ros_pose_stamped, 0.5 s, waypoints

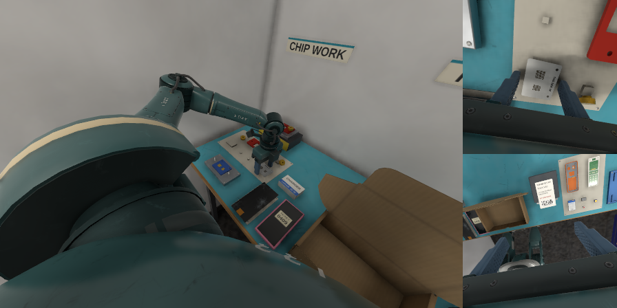R 372 -256 406, 0 0 -100, 0 -100 0, 110. L 445 314 22, 0 0 -100, 100 -7 0, 64. Base. Head 52 44. Camera 80 65 501, 45 57 -69, 79 -62 0
right_pose: {position: {x: 0.3716, y: -0.2560, z: 0.4063}, orientation: {x: -1.000, y: 0.001, z: 0.000, w: 0.000}}
right_gripper: {position: 0.1100}
left_pose: {position: {x: 0.4450, y: 0.3139, z: 0.0216}, orientation: {x: 0.732, y: 0.681, z: 0.001, w: 0.002}}
left_gripper: {position: 0.0638}
base: {forward: 0.0000, left: 0.0000, turn_left: 0.000}
head: {pan: 0.906, tilt: 0.761}

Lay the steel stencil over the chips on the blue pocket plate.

left_pose: {position: {x: 0.4450, y: 0.3139, z: 0.0217}, orientation: {x: 0.732, y: 0.681, z: 0.005, w: 0.002}}
left_gripper: {position: 0.0563}
base: {forward: -0.0001, left: -0.0001, turn_left: 0.000}
head: {pan: 0.904, tilt: 0.761}
